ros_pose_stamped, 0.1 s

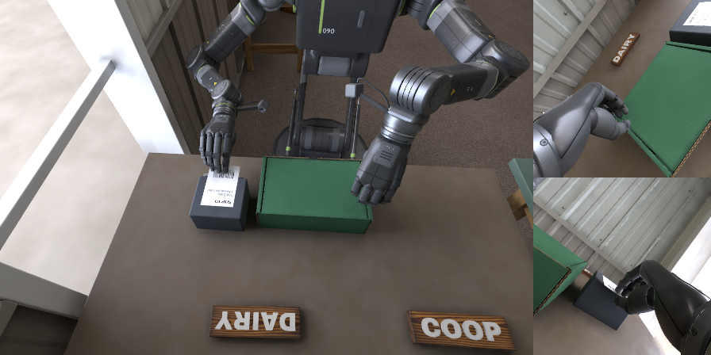R 611 -261 79, 79 6 -61, 61 11 79, 4, tips 15 38 124, 21 57 126, 4 57 126, -12 52 122, -27 52 109. L 650 61 120, -9 -1 -100, -94 33 8, 10, tips 15 -34 124, 21 -59 125, 4 -59 125, -13 -60 122, -28 -62 109. Base. Camera 1001 -58 649, -55 -14 -83, -17 98 -5
right_pose: {position: {x: 0.6108, y: -0.2606, z: 0.0791}, orientation: {x: 0.589, y: 0.679, z: 0.312, w: 0.309}}
right_gripper: {position: 0.0036}
right_thumb: {thumb_x: 0.0150, thumb_y: 0.0383, thumb_z: 0.1243}
right_index: {index_x: 0.0208, index_y: 0.0569, index_z: 0.1259}
right_middle: {middle_x: 0.0037, middle_y: 0.0570, middle_z: 0.1260}
right_ring: {ring_x: -0.0123, ring_y: 0.0520, ring_z: 0.1218}
right_little: {little_x: -0.0274, little_y: 0.0523, little_z: 0.1092}
left_pose: {position: {x: 0.6499, y: 0.0611, z: 0.1199}, orientation: {x: 0.579, y: -0.814, z: -0.023, w: 0.040}}
left_gripper: {position: 0.0101}
left_thumb: {thumb_x: 0.0152, thumb_y: -0.0342, thumb_z: 0.1239}
left_index: {index_x: 0.0207, index_y: -0.0593, index_z: 0.1253}
left_middle: {middle_x: 0.0042, middle_y: -0.0593, middle_z: 0.1249}
left_ring: {ring_x: -0.0125, ring_y: -0.0601, ring_z: 0.1219}
left_little: {little_x: -0.0277, little_y: -0.0622, little_z: 0.1094}
base: {forward: 0.0000, left: 0.0000, turn_left: 0.000}

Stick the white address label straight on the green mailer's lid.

right_pose: {position: {x: 0.6116, y: -0.2610, z: 0.0878}, orientation: {x: 0.589, y: 0.679, z: 0.311, w: 0.308}}
right_gripper: {position: 0.0000}
right_thumb: {thumb_x: 0.0152, thumb_y: 0.0429, thumb_z: 0.1232}
right_index: {index_x: 0.0206, index_y: 0.0533, index_z: 0.1248}
right_middle: {middle_x: 0.0039, middle_y: 0.0544, middle_z: 0.1251}
right_ring: {ring_x: -0.0121, ring_y: 0.0514, ring_z: 0.1214}
right_little: {little_x: -0.0275, little_y: 0.0530, little_z: 0.1092}
left_pose: {position: {x: 0.6500, y: 0.0607, z: 0.1197}, orientation: {x: 0.579, y: -0.814, z: -0.023, w: 0.040}}
left_gripper: {position: 0.0096}
left_thumb: {thumb_x: 0.0153, thumb_y: -0.0342, thumb_z: 0.1239}
left_index: {index_x: 0.0207, index_y: -0.0589, index_z: 0.1248}
left_middle: {middle_x: 0.0042, middle_y: -0.0592, middle_z: 0.1249}
left_ring: {ring_x: -0.0126, ring_y: -0.0600, ring_z: 0.1219}
left_little: {little_x: -0.0278, little_y: -0.0621, little_z: 0.1094}
base: {forward: 0.0001, left: 0.0000, turn_left: 0.000}
